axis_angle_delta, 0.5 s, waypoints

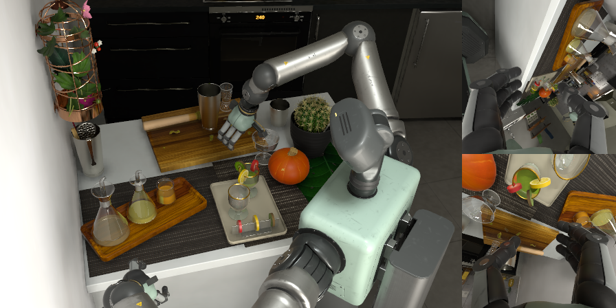R 563 -235 256, 34 -7 -94, 11 99 -4, 60, tips 0 -41 145, 23 37 146, 0 37 146, -23 37 146. L 447 323 200, 29 -66 -69, 78 -26 57, 61, tips 0 42 145, 23 -37 146, 0 -37 146, -23 -37 146. Base. Camera -203 923 1403, 42 -62 -66, -82 -57 2

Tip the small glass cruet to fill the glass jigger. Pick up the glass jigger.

right position: 4.7 -8.8 -1.4; rotation: -0.16 -0.93 -0.32 6.4; gripper: 5.9; thumb: 0.0 0.1 0.0; index: 0.0 0.1 0.0; middle: 0.0 0.1 0.0; ring: 0.0 0.1 0.0
left position: 4.6 -5.4 -1.3; rotation: -0.67 0.07 0.74 21.8; gripper: 5.8; thumb: 0.0 -0.3 0.0; index: 0.0 0.0 0.1; middle: 0.0 0.0 0.1; ring: 0.0 0.0 0.1
base: 0.0 0.0 0.0
